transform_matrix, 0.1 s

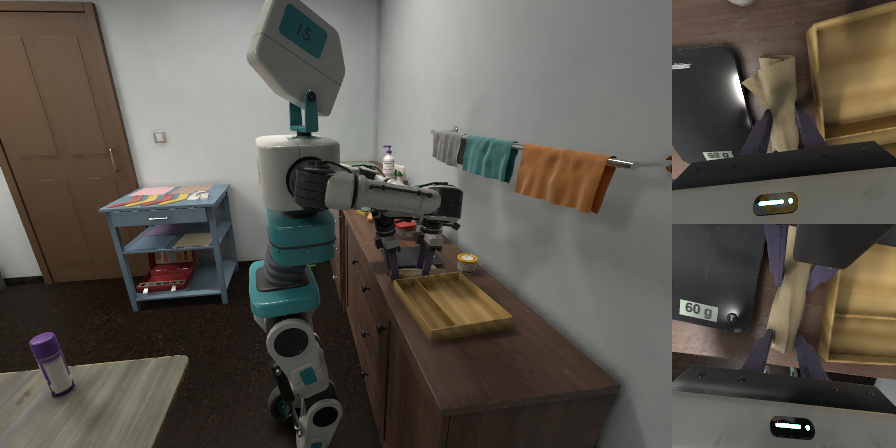R 368 -7 18, 19 -3 -98, -13 -99 0, 42. L 468 -26 15, -10 2 -99, -14 -99 -1, 43. Base. Camera -86 -929 588, 24 91 -35, 97 -26 -2
right matrix: 0.973 -0.133 0.190 0.368 -0.130 -0.991 -0.029 -0.007 0.193 0.003 -0.981 0.018; gripper: 0.042
left matrix: 0.985 -0.137 -0.103 0.468 -0.135 -0.991 0.024 -0.026 -0.106 -0.009 -0.994 0.015; gripper: 0.043
base: 0.000 0.000 0.000

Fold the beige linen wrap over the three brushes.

right matrix: 0.972 -0.134 0.191 0.368 -0.131 -0.991 -0.029 -0.004 0.193 0.003 -0.981 0.020; gripper: 0.058
left matrix: 0.985 -0.136 -0.104 0.468 -0.134 -0.991 0.024 -0.026 -0.106 -0.009 -0.994 0.015; gripper: 0.039
